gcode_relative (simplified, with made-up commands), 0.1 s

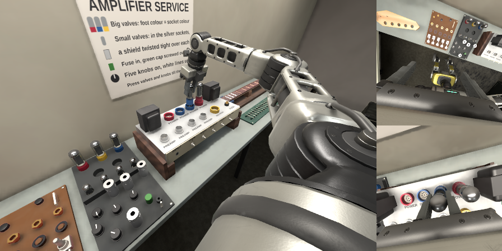R 508 -529 214, 26 -2 -96, -9 -100 -1, 32. L 373 155 578, 0 0 -100, 0 -100 0, 110. Base. Head -48 38. Camera 98 -64 496, 53 -59 -61, -74 -67 0

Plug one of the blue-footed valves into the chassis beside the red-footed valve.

T1 G91 G1 X0.3 Y-0.5 Z-5.4 A0.0 B0.0 C0.0 S0.4
